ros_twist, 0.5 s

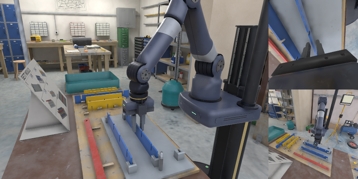R 474 154 61, 0 0 -100, -100 -7 0, 22. Base. Camera 664 752 434, -26 -91 -32, -96 28 1

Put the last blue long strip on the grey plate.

twist: {linear: {x: 0.021, y: -0.109, z: 0.099}, angular: {x: 0.00, y: 0.00, z: -0.39}}
gripper: {position: 0.022}
cmd_vel: {linear: {x: 0.000, y: 0.000}, angular: {z: 0.000}}
